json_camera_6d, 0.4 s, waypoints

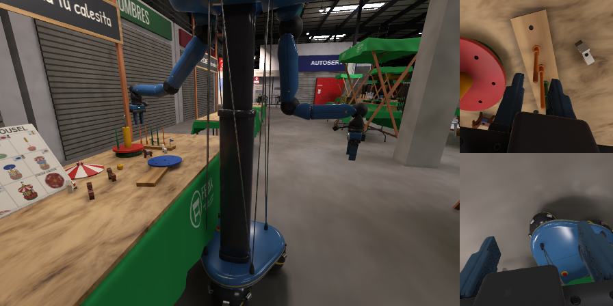R 617 11 1078, -1 96 28, -38 26 -89, 94. L -641 -215 1492, -1 96 29, 59 -22 78, 30. Base. Camera 1168, 1 -96 -28
{"right": {"position": [0.617, 0.011, 1.078], "rotation": [0.924, 0.112, -0.366, -0.383, 0.258, -0.887], "gripper": 0.094}, "left": {"position": [-0.641, -0.215, 1.492], "rotation": [-0.807, -0.177, 0.563, 0.590, -0.224, 0.776], "gripper": 0.030}, "base": [0.000, 0.000, 0.000]}

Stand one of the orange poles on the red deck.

{"right": {"position": [0.617, 0.011, 1.078], "rotation": [0.924, 0.112, -0.366, -0.383, 0.258, -0.887], "gripper": 0.094}, "left": {"position": [-0.641, -0.171, 1.503], "rotation": [-0.802, -0.176, 0.571, 0.597, -0.223, 0.770], "gripper": 0.030}, "base": [0.000, 0.000, 0.000]}
